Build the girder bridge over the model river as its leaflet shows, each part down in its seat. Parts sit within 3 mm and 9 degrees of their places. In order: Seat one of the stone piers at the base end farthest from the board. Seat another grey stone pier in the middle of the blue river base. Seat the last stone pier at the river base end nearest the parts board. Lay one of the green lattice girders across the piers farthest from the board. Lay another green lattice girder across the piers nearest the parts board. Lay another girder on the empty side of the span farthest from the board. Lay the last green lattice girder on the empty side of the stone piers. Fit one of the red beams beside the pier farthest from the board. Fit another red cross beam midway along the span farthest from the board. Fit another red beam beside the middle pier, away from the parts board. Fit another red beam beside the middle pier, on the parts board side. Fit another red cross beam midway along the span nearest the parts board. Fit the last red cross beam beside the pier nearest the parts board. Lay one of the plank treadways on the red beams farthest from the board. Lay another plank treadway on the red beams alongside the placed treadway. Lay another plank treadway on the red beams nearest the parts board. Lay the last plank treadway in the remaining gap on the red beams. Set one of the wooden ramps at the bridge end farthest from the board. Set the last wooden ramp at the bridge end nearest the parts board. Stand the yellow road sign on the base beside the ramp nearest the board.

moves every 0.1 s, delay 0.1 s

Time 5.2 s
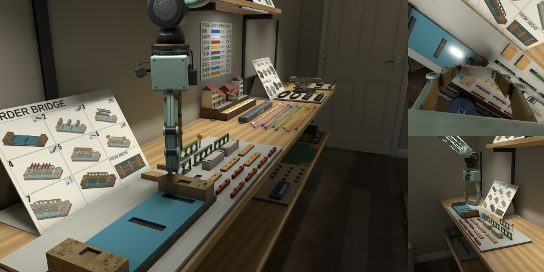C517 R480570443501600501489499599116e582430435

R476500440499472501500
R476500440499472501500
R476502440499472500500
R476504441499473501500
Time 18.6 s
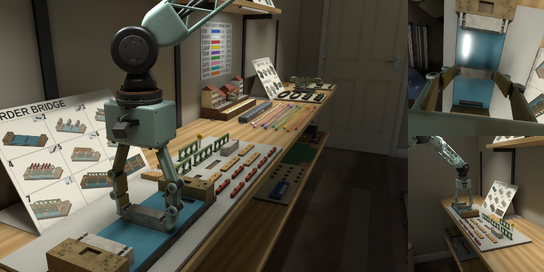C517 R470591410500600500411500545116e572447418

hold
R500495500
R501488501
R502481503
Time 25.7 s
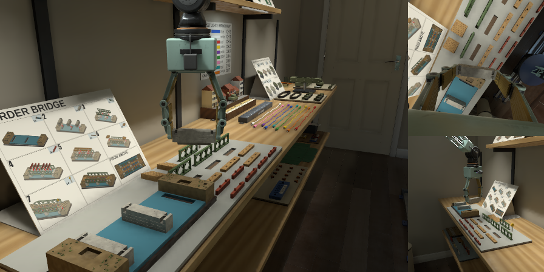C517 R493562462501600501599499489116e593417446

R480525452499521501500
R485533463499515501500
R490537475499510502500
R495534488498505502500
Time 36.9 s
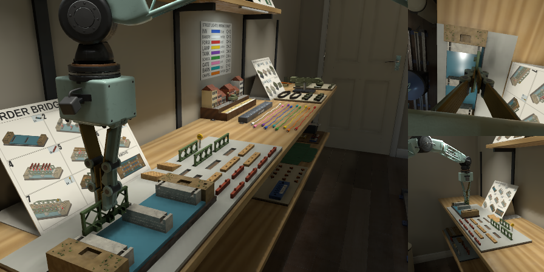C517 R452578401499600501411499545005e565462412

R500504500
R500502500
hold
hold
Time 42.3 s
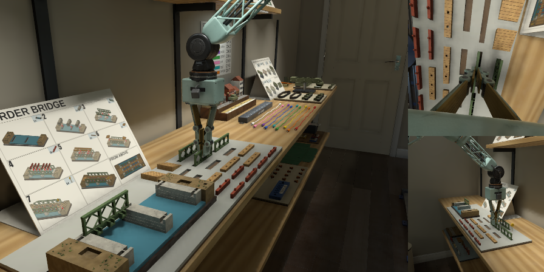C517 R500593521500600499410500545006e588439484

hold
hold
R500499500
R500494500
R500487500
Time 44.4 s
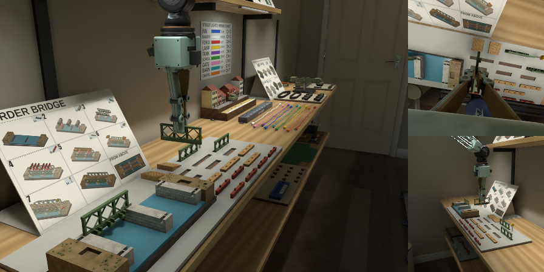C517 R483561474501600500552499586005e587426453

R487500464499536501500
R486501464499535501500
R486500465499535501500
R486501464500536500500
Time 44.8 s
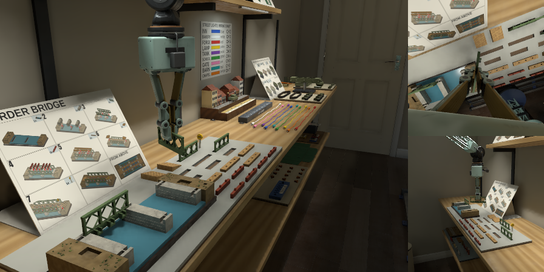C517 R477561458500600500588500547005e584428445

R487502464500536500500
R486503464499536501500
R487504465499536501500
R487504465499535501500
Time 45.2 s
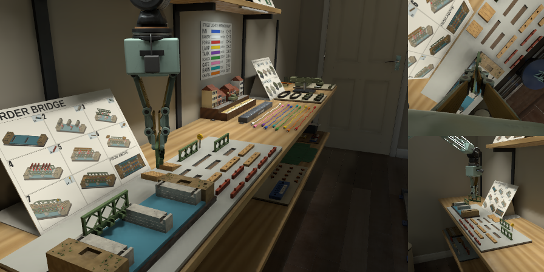C517 R472562444501600500600499501005e581432438

R488507467500532501500
R490510474500525501500
R493514483500517501500
R496519493499508501500
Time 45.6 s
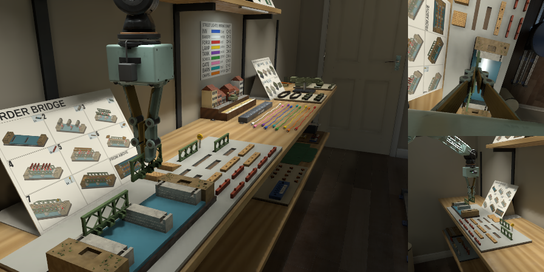C517 R467566431501600501590500457005e576438429

R499521498
R501516501
R500508500
R500504500
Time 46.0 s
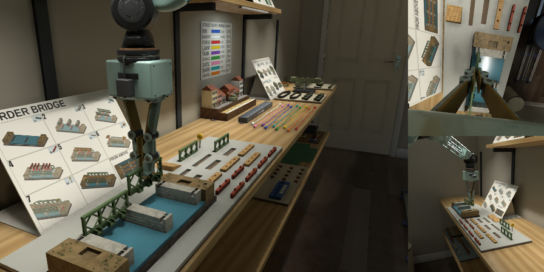C517 R467572431500600500590500455005e575441430

R500503500
hold
hold
R500503499
R500506498501500501500
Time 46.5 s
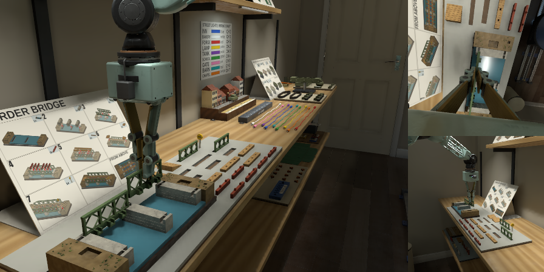C517 R467573431500600500590500456005e575441430

R500508498
R500507499
R500506501
R500506501
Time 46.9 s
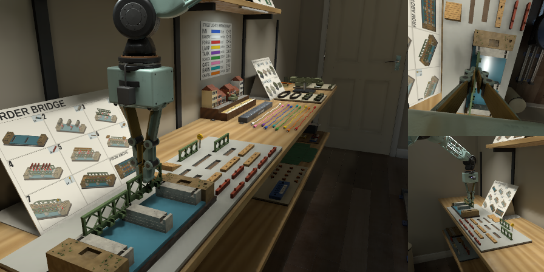C517 R467576430499600501590501456005e574441429

R500507501
R500508500
R500507500
R500504500
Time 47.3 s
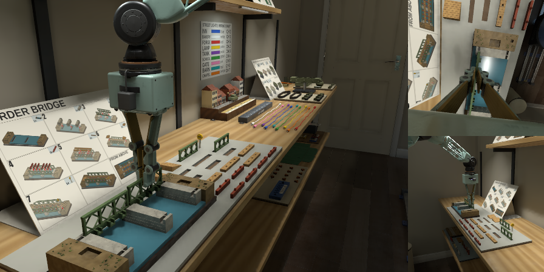C517 R467580430499600501590501455005e573443429

R500502500
hold
hold
R500501500500500500513
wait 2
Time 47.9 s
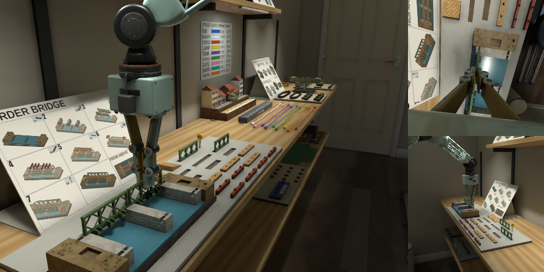C517 R467580430499600501590501456005e573443429

hold
hold
hold
R500497500
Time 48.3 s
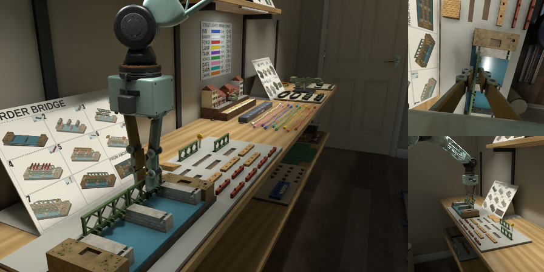C517 R467581430499600501590501456019e573444429

R500491500
R500483501
R501477503
R503477511
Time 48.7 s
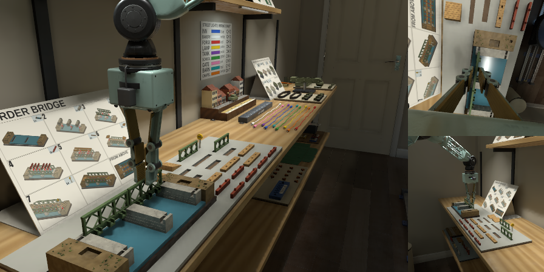C517 R467574431499600501590502456019e575440429

R505482524
R508489540
R511494552
R512495560
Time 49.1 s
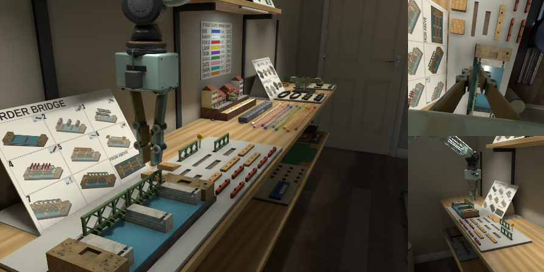C517 R470569446499600501590502456019e579435438

R512496563500500499500
R513499563
R514500562
R514500562
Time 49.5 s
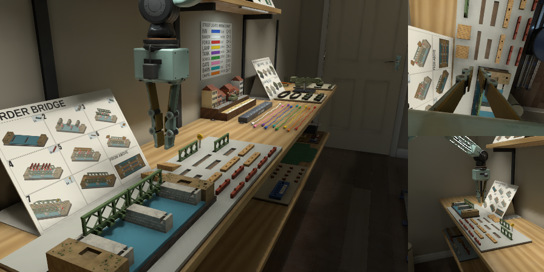C517 R475568470499600500590501456019e581434450

R513500562
R513502563
R513503563500500500500
R512506562
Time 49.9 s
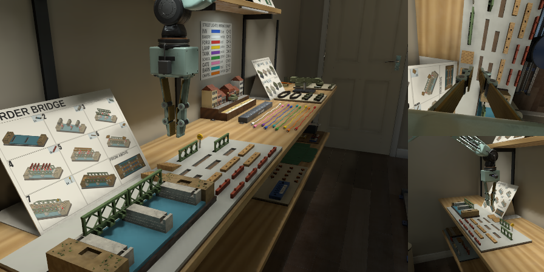C517 R481568500499600499590500456019e584435469

R512509561
R512515557
R511523552
R508528539
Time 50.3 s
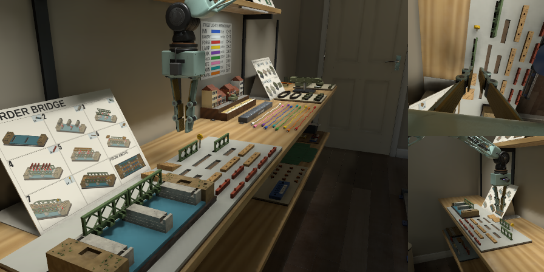C517 R485573523500600499590500456019e586440481

R505527523
R502522510502500500500
R500515502
R500509500
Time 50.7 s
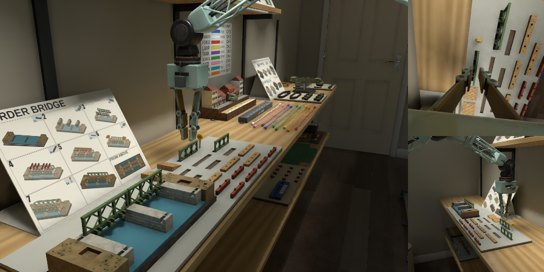C517 R487584532500600499590500456019e584448489

R500504500
R499502500
R499501499
hold
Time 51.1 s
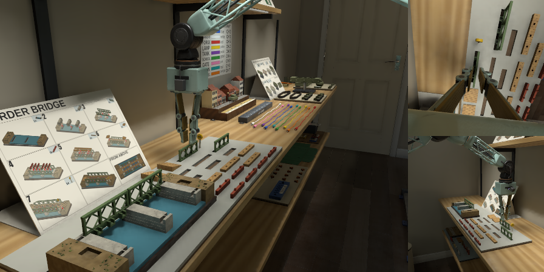C517 R487585532500600500590500456019e584449489

hold
R500503500500500499500
R500507499
R500511499
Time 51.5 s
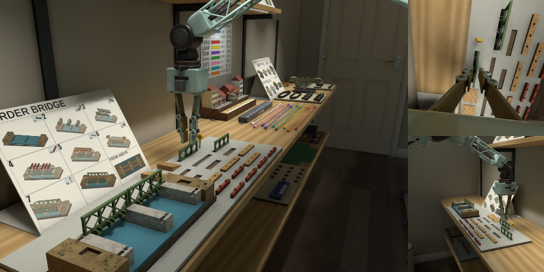C517 R487586532501600500590500456019e583449488

R500512500
R500512500
R500511500
R500507500
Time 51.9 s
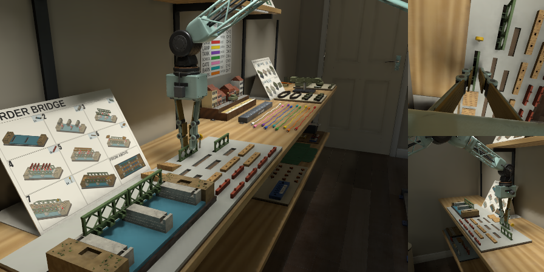C517 R487591532501600500590499456019e582452489

R500504500500501500481
hold
R500500500
hold
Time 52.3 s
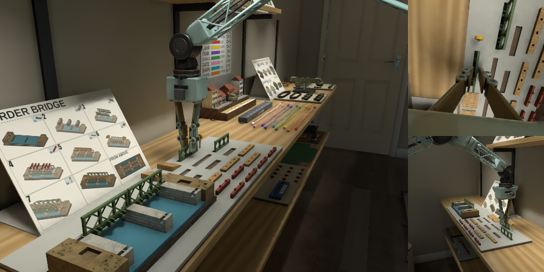C517 R487593532501600500589499455015e582453489

hold
hold
R500499500
R500494500
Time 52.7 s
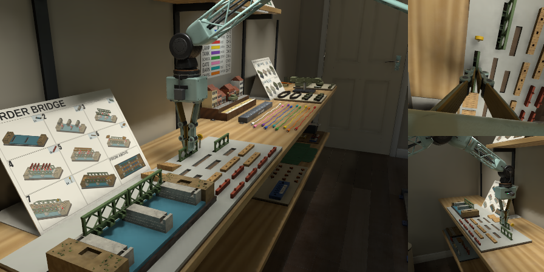C517 R487593532501600500589499455005e582453489

R500487500
R500475498
R500466494
R498459483
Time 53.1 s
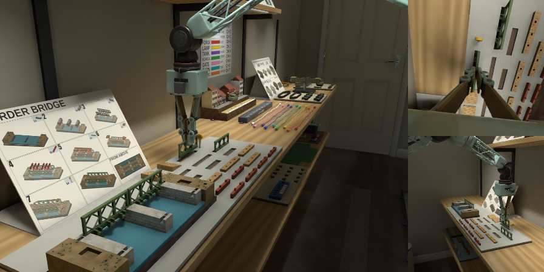C517 R487583531500600500589500455005e584447487

R497456471
R496462458
R495469449
R493479443
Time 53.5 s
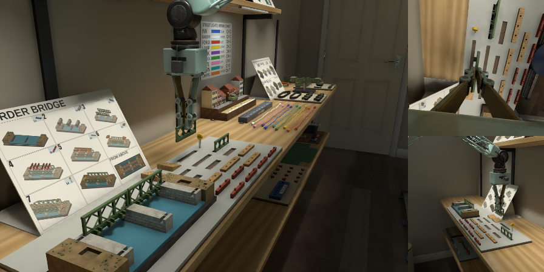C517 R485567514500600501589501455005e587435476

R493484439
R493490439
R494494439
R494497438
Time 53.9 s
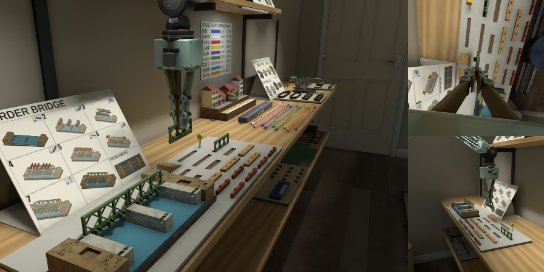C517 R483562491501600501589500455005e587430465

R494499438
R493499438
R493499438
R493500437
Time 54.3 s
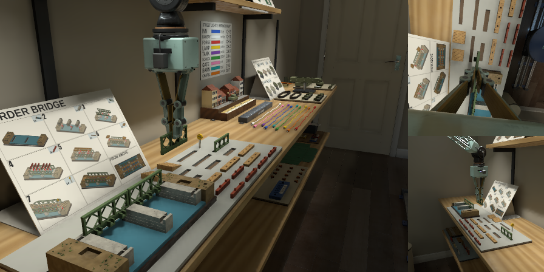C517 R480561464501600501589500455005e586427450

R493500437
R493500438
R494501439
R494501438
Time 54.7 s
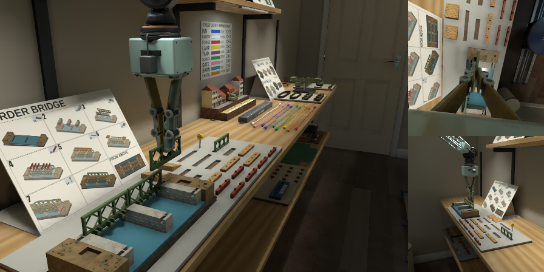C517 R478561434501600501589499455005e584427431

R493502437
R493504438499500501500
R494507439
R494511444
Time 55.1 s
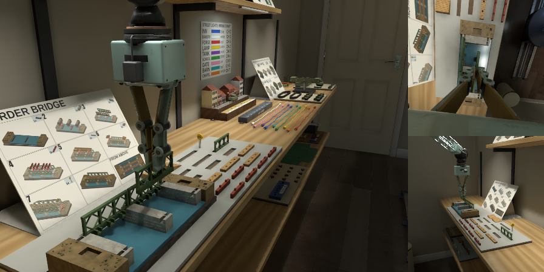C517 R475563407501600501589500455005e582431416

R494516451
R496519464
R498519479
R499514491
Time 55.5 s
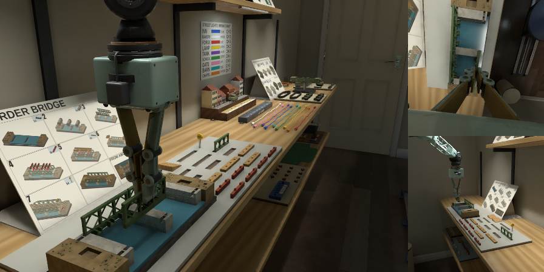C517 R473570391501600501589500455005e579437407

R500510498
R500506500
hold
R500501501
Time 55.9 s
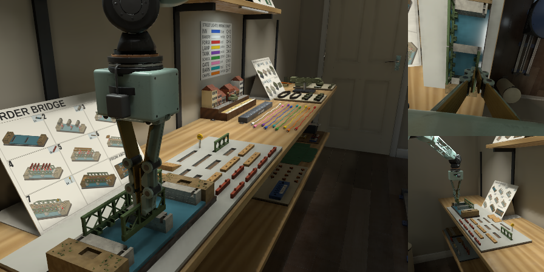C517 R473573390500600500589500455005e578438407

hold
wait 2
R500503499
R500505499500499499500
R500507499
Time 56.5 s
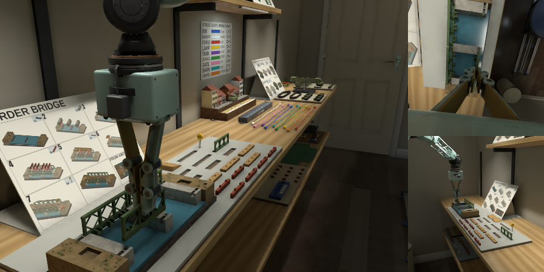C517 R473574390500600500589500455005e578439407

R500506500
R500505500
R500505500
R500506500
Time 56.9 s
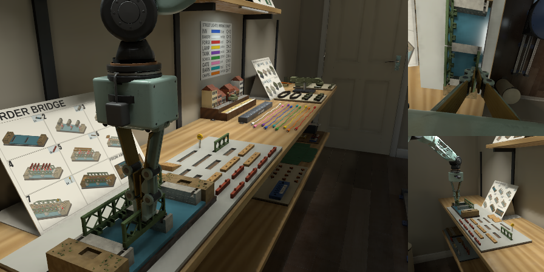C517 R473577390501600500590499456005e577440406

R500507500
R500506500
R500505500
hold
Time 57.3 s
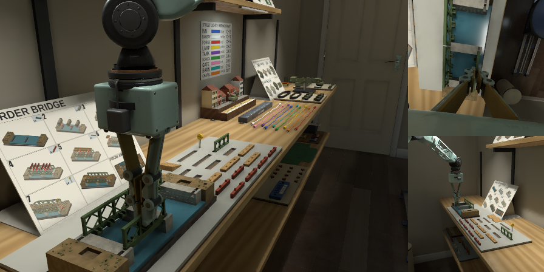C517 R473579390501600500590499455005e576441406

R500501500
hold
hold
R500501500500500500513
hold
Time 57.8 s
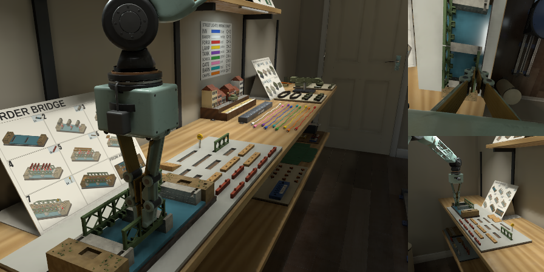C517 R473580390501600500590499456005e576441406

hold
hold
hold
hold
R500497500
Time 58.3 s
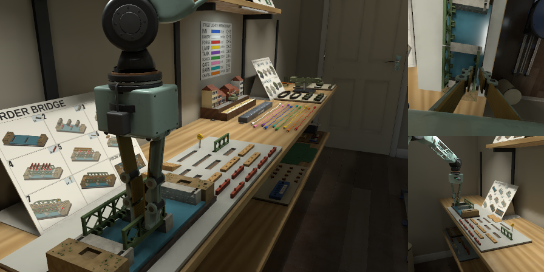C517 R473580390501600500590499456019e576442406

R500491500
R500484502
R501478504
R504479513
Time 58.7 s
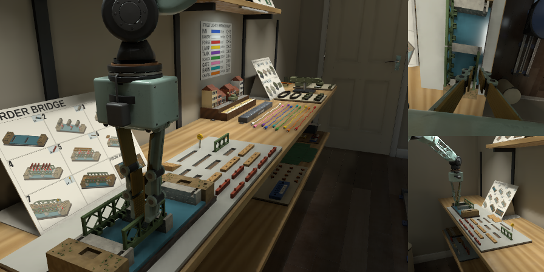C517 R473574391501600500590499456019e578438407

R508484527
R511491542
R514493552
R516495559
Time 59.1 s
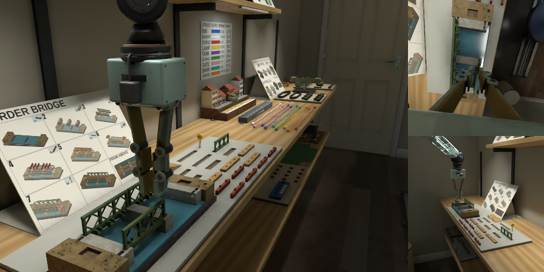C517 R478569407500600500590500456019e582430417

R517497561
R518499561
R517499561
R517499561
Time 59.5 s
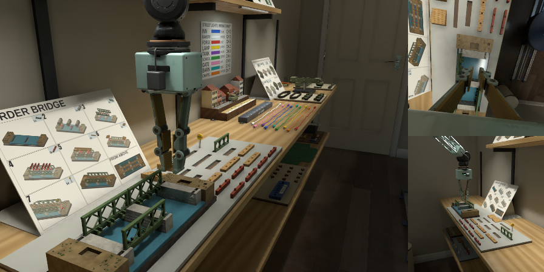C517 R485568433500600499590499456019e586423432

R517500561
R517500561
R516500561
R517500561
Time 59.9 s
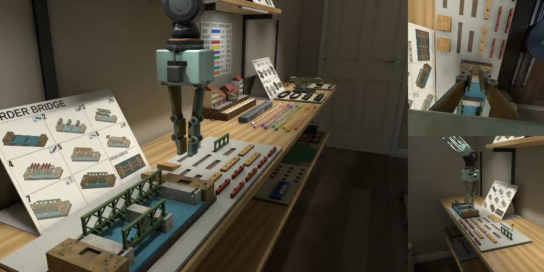C517 R491568456500600499590499456019e589421443

R517500561
R517500561501500500500
R517500561
R517499561
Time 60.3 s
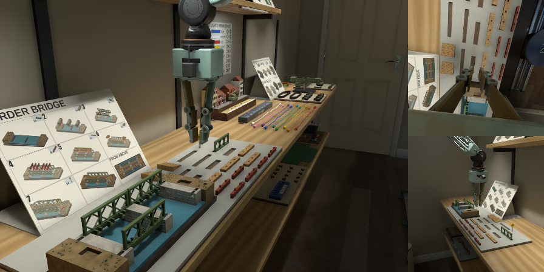C517 R498568483500600498590499456019e593419458

R516500561
R517501561
R517500561
R517501561
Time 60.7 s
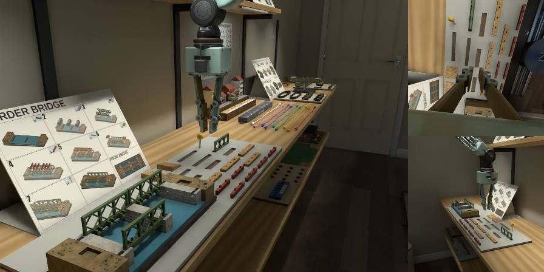C517 R506568513500600498590499456019e598420476

R517503561502500500500
R517506560
R517509560
R515515556
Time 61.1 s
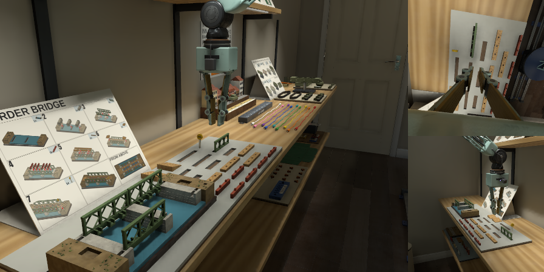C517 R513570539500600499590499456019e602425491

R514523550
R510527537
R506527522
R502521510
